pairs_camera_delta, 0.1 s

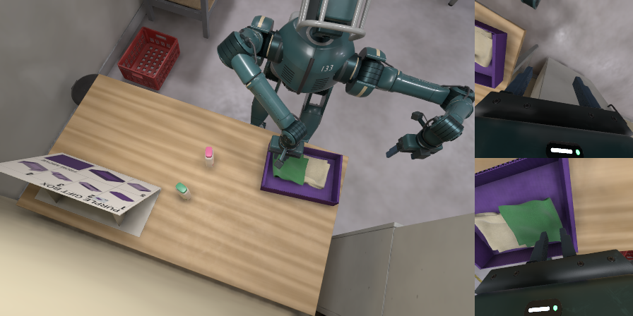R 162 -5 1049, -5 35 94, -98 -22 3, 24. L 580 -11 987, -6 35 93, 100 6 4, 80. Base. Camera 1883, 5 -35 -94

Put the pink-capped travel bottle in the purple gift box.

R: position x=+0 y=-1 z=-2 rotation rx=+0.1 ry=+0.0 rz=+0.0 | L: position x=+0 y=+0 z=+0 | base forward=+0 left=+0 turn_left=+0.0
